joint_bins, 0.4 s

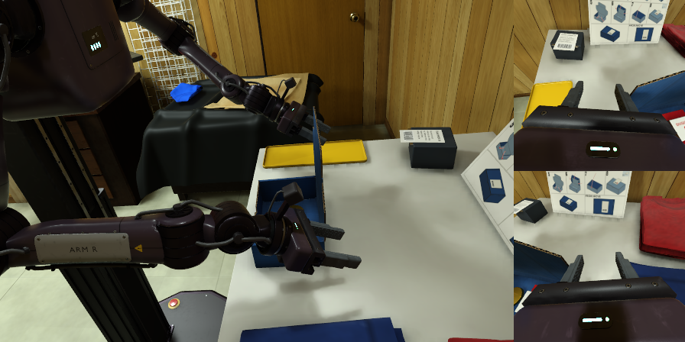R joints -16 18 -3 103 -14 -23 17, 544 -217 947, 84 21 -51, 25 -97 0, 60. L joints 14 56 -58 102 13 -23 55, 550 205 948, 83 -24 -50, -27 -96 1, 59. Torso joints 884. Base. Camera 486 -655 1405, -13 83 -54, 99 6 -15

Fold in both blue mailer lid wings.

116 128 125 137 130 131 125 139 121 131 124 137 134 130 121 138 128 128 128 128
